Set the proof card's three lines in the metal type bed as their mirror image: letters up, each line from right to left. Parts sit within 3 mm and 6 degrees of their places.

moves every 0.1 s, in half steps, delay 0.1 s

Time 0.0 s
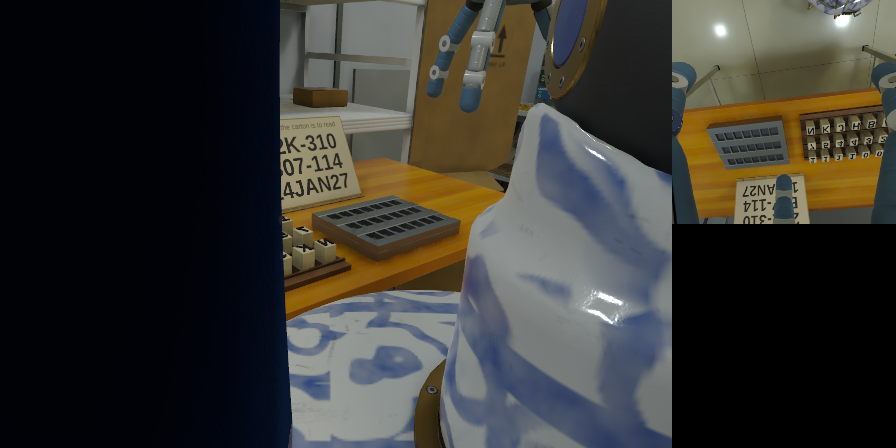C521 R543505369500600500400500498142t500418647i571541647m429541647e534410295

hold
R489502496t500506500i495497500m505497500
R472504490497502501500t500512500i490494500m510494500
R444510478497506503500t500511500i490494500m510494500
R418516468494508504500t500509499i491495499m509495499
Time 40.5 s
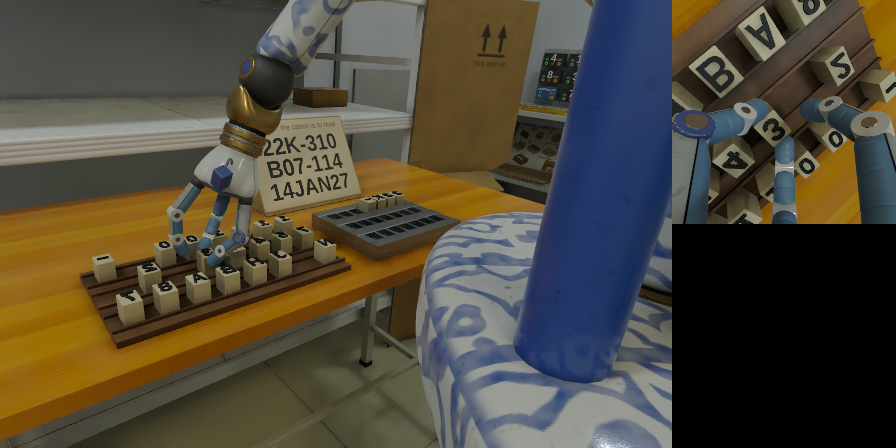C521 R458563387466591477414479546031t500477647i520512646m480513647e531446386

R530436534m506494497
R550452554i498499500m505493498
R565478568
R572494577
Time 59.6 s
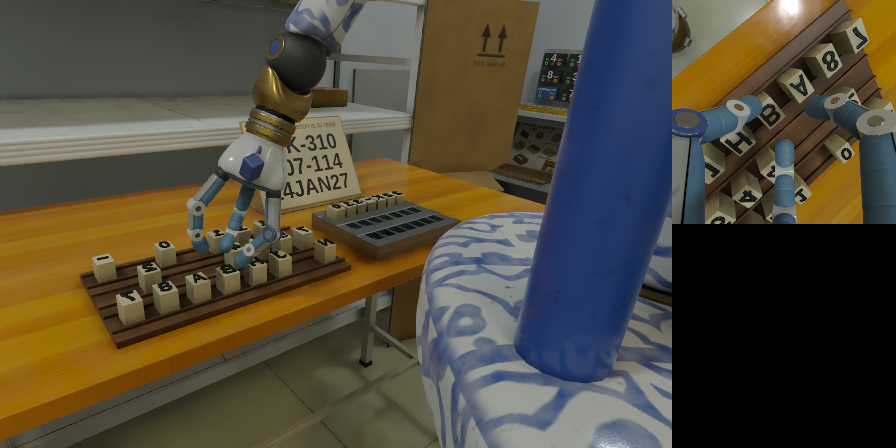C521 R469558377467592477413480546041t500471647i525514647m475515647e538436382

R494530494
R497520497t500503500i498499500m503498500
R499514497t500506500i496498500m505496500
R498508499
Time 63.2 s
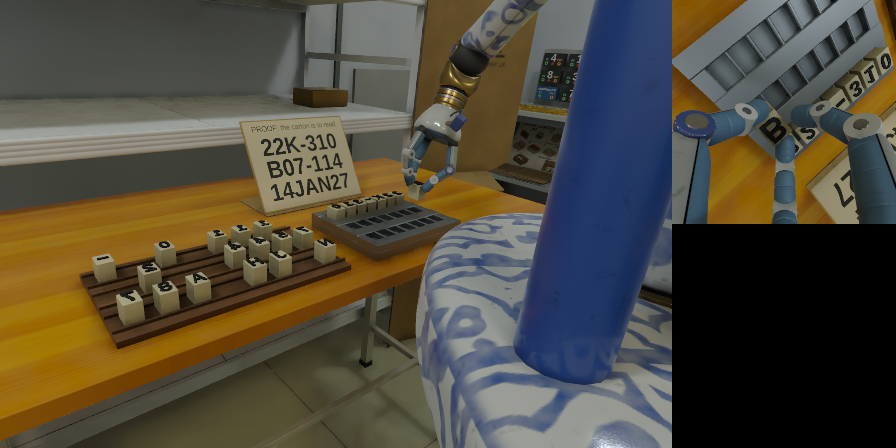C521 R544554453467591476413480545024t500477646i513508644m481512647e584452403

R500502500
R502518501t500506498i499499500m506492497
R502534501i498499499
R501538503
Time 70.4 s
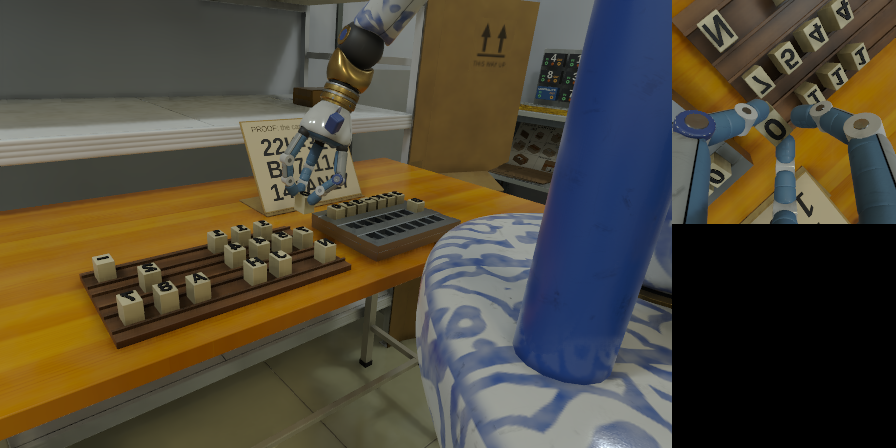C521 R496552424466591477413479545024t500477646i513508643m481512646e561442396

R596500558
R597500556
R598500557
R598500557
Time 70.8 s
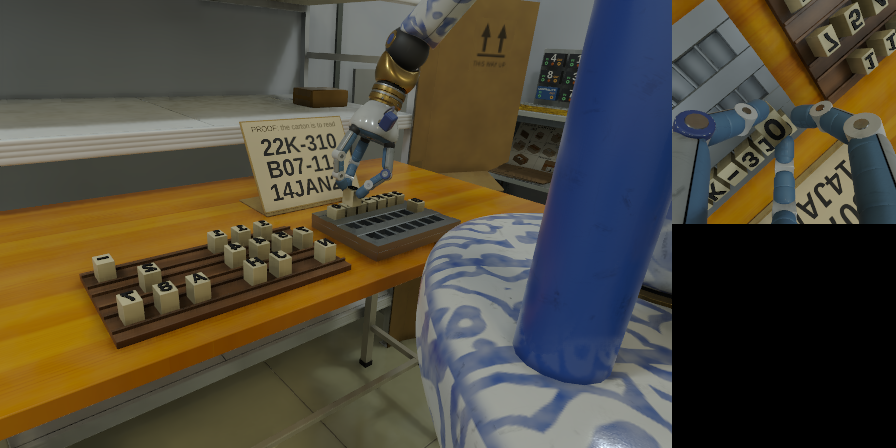C521 R513552434466591477413479545024t500477646i513508643m480512647e570443398

R596502558
R587502553
R574504544
R549506529
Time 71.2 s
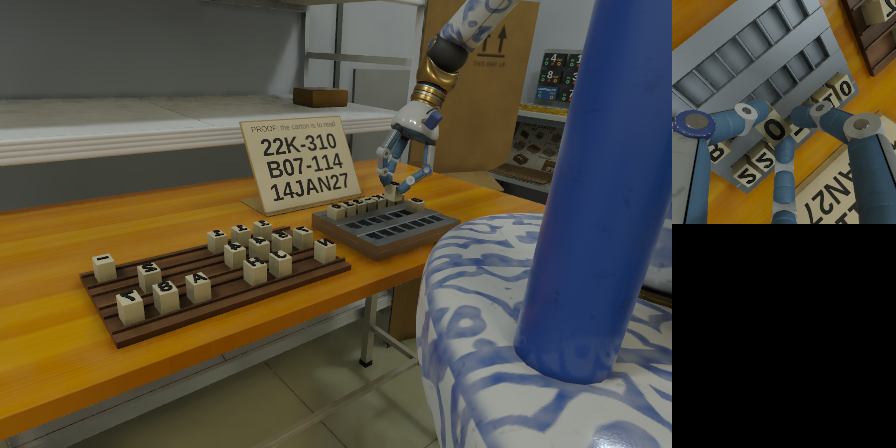C521 R533552445466591476413479545024t500477646i513508643m480512647e579446400

R530506517
R514506507
hold
R502502501
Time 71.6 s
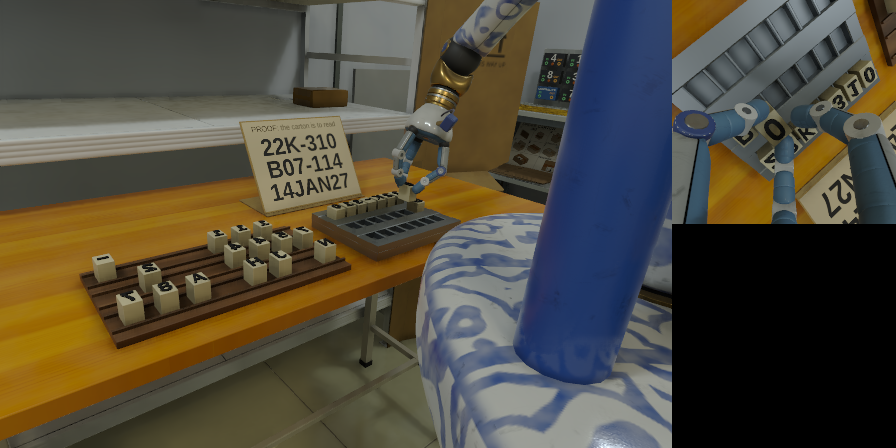C521 R538553449466591477413480545024t500477646i513508643m480512647e583449401

hold
R500500500
hold
R498502499
R500518500
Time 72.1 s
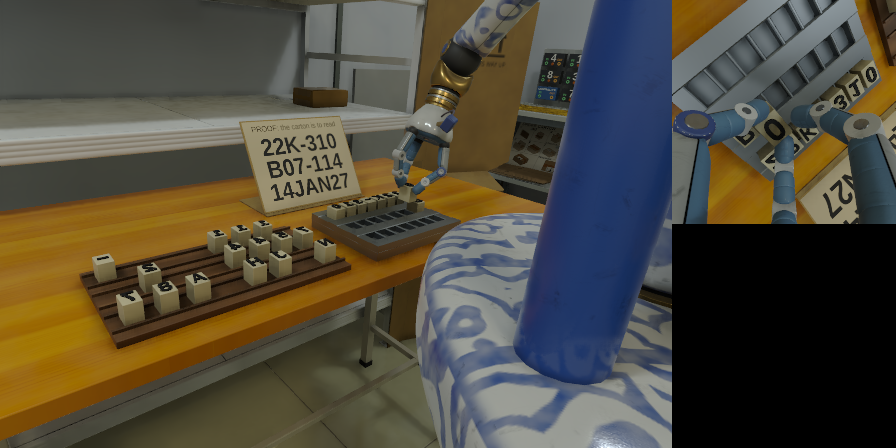C521 R538554449467591477413480545024t500477646i513508643m480512647e582449402

R502534501
R502538501
R500530500
R498522499
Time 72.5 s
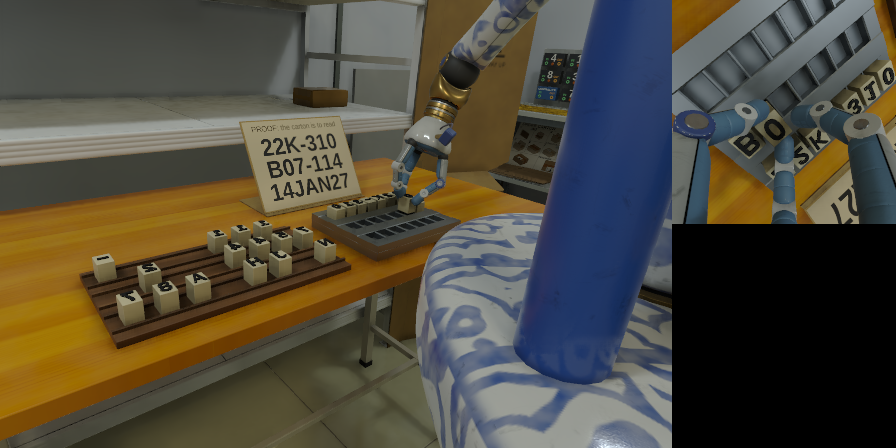C521 R539560449467591476413480545024t500477646i513508643m480512647e583452403

R500516500
R500508500
hold
hold
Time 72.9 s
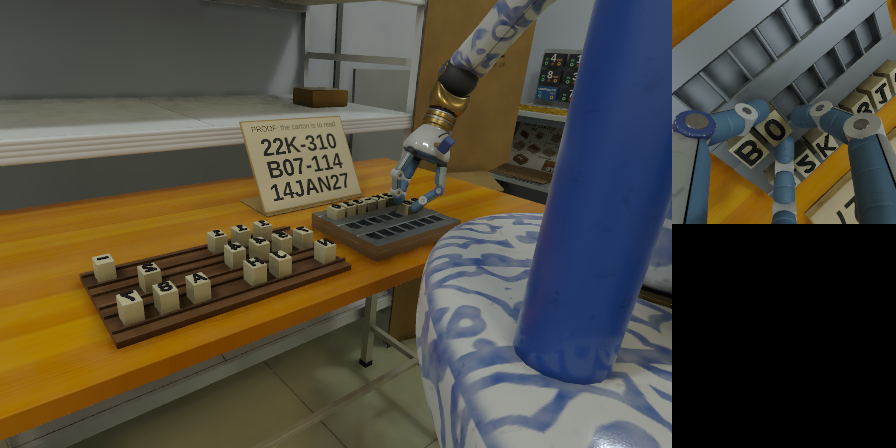C521 R539563449467591477413480545024t500478646i513508643m480512647e583455405

Rt500503499m502496499
Rt500501500m501500500
Rt500499500i501501500m499500500
Rt500498500i502501500m499500500
Rt500497500i503502500m498500500
Rm498501500
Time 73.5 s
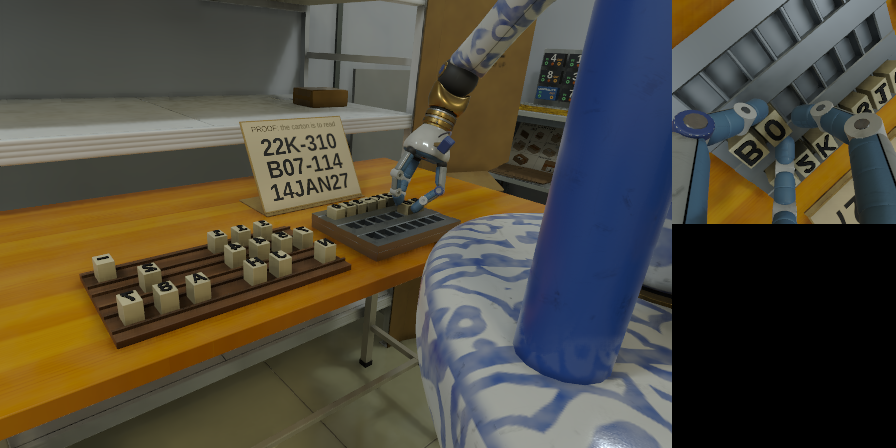C521 R539563449467591477413480545028t500476647i514508643m479513647e582455405

hold
hold
R500490500m498501500
R500472500
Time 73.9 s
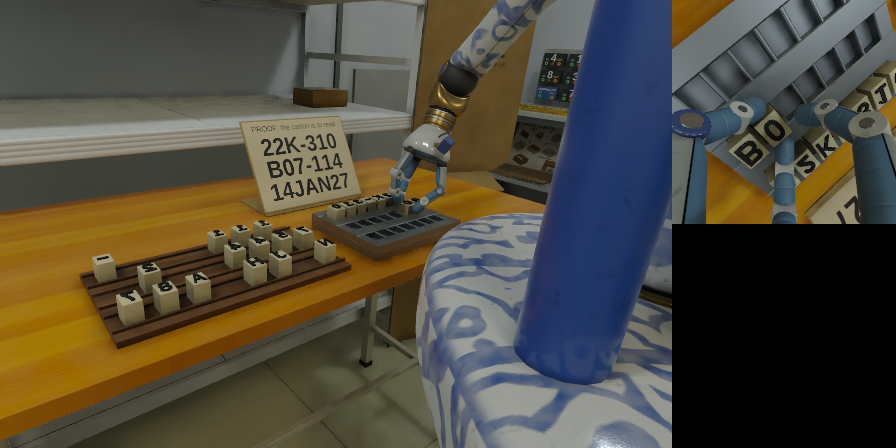C521 R539563449467591477413480545031t500474647i516510643m478513647e582455405

R483460488t500497500i505503501m497501500
R453460466i507504502
R428470446i507504503
R415484435i505503502
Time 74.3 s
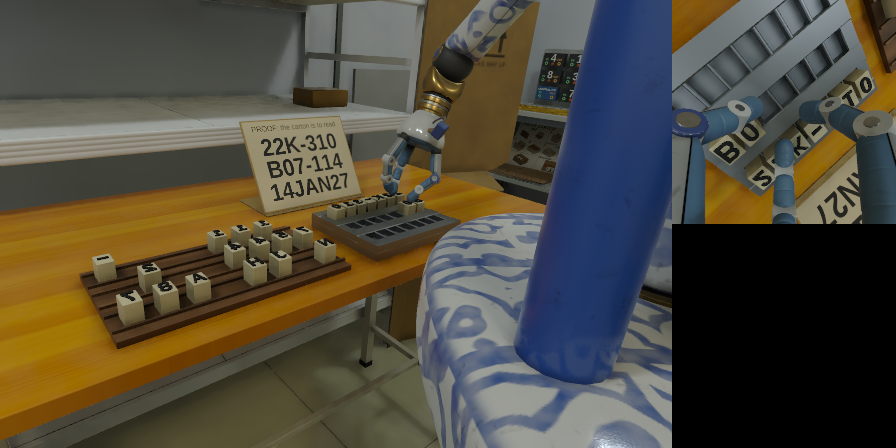C521 R532555444467591477413480545038t500472647i521512645m475515647e581449402

R410496431
R408500431
R410500431i501500500
R410500431500502500500
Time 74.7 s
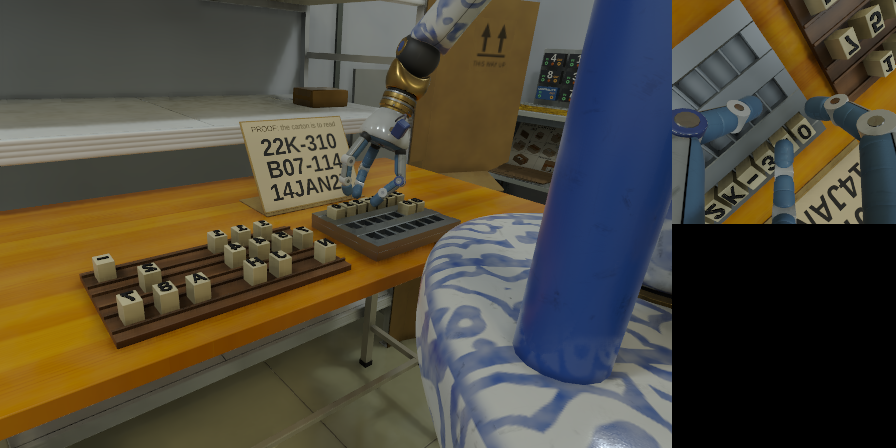C521 R514554430467591477413480545041t500471647i524514646m475515647e572443398

R411502434
R414506437
R431514449
R457520467
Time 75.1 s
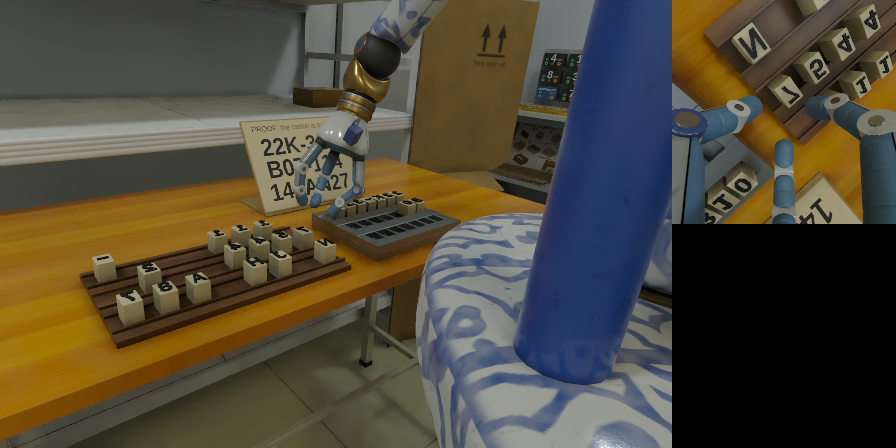C521 R495555417467592477413480546042t500471647i525514646m475515647e561441395

R480516484
R494508494
hold
hold
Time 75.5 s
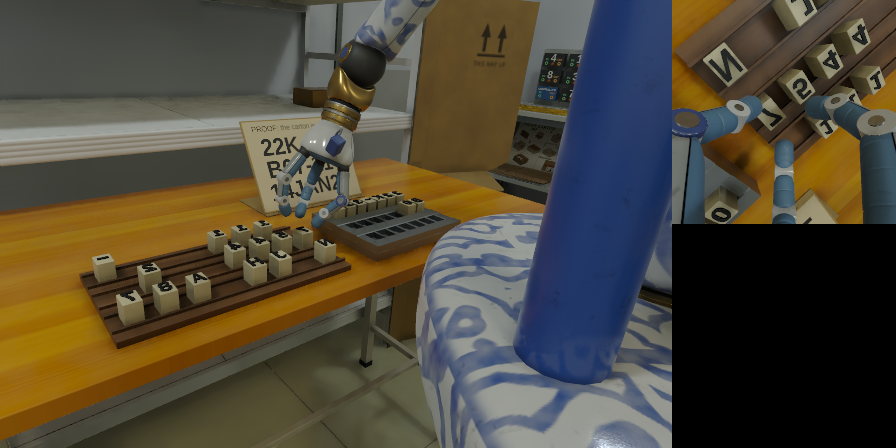C521 R491558414467591477413480546042t500471647i525514646m475515647e557442395

hold
R497514497
R494526494
R494528494
R497522497t500503500i498499500m503498500
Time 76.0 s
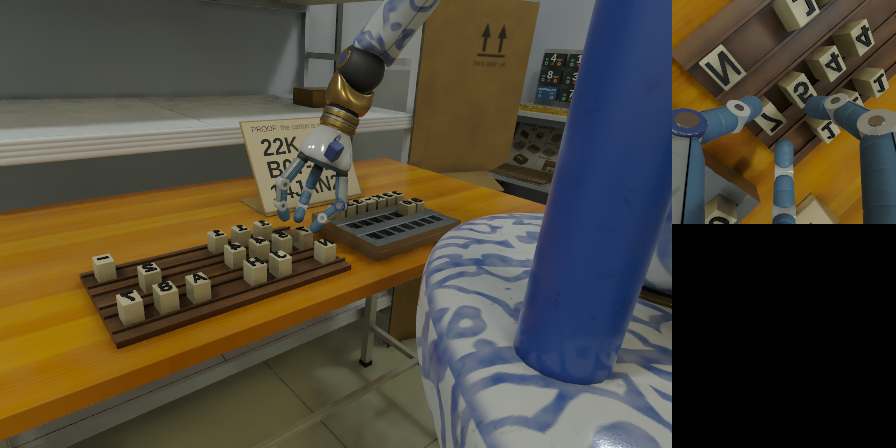C521 R490561413467591477413480546042t500471647i525514646m475515647e556444396

R500514500t500505500i496498500m505497500
R500510500t500505500
Rt500505500i496498500m504498500
R500498500t500502499i498499499m503498498
